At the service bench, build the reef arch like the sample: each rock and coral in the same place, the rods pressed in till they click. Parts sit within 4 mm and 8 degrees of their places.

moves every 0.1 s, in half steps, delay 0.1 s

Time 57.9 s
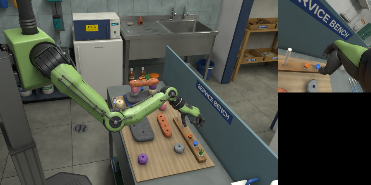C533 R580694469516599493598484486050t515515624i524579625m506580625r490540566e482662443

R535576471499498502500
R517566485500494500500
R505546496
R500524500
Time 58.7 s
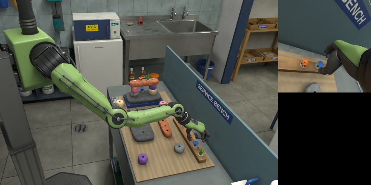C533 R584709464515599493598484489050t515515624i524579625m506580625r490540566e483661446

hold
hold
R498516499500498500500t500509500i500492500m500492500
R498532499500496500500t500513500i500488500m500488500
R498540499500496500500t500512500i500488500m500488500
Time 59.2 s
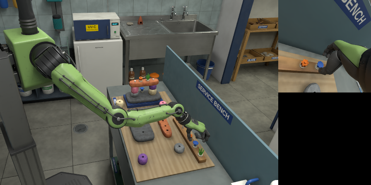C533 R584711464515599493598484489041t515519624i524575625m506575625r490540566e483662446

R500532500500496500500t500510500i500488500m500488500
R500518500t500510500i500488500m500488500
Rt500509500i500495500m500495500
Rt500500499m500500499
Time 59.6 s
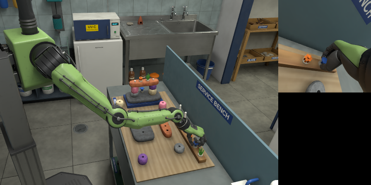C533 R584716464515599493598484492016t515530625i524560626m506561626r490540566e483662447

Rt501507497i499497498m500498498r500500499
Rt502513495i499493497m500494497r500500497
Rt502516495i498492497m500492497
Rr500500497
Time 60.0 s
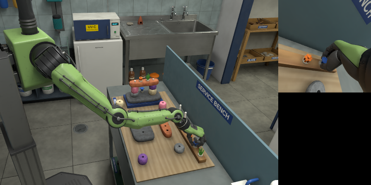C533 R584716464515599493598485492014t515532624i524560625m506561625r490540564e483662447

Ri498492498r500500497
R500500500t502515496
Rr500500497
Rt502515495
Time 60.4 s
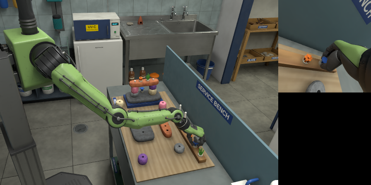C533 R584716464515599493598484492013t515532624i523560625m506560624r490540561e483662447

R500496500r500501497
R500480500500502500500
R500460500500504500500
R497446500500506500500r500501499
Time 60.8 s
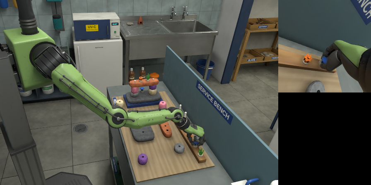C533 R584714464515599493598484491013t515532624i523560625m506560625r490541557e483662446

R489446504500506500500t502515496i499490497m499494498r500501499
R458466518500502500500
R426490534500494500500r500501499
R403502544500490500500
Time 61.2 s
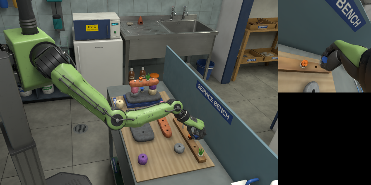C533 R579705467515599493598484488011t515533624i524560626m505559625r490542556e478666441

R396504547500486500500
R395506548500482500500
R395506548499478502500
R394506550499476502500
